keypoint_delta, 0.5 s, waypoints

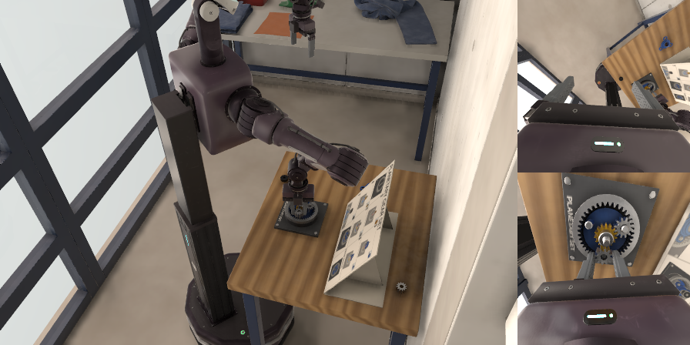R 48 1357 1236, 0 100 0, 99 0 -12, 32. L 96 947 1702, 0 100 0, 49 0 -87, 110. Base. Camera 1428, -5 68 73, 100 7 0

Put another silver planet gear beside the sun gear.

R500515501511501496490501503 L500500500 B500500500
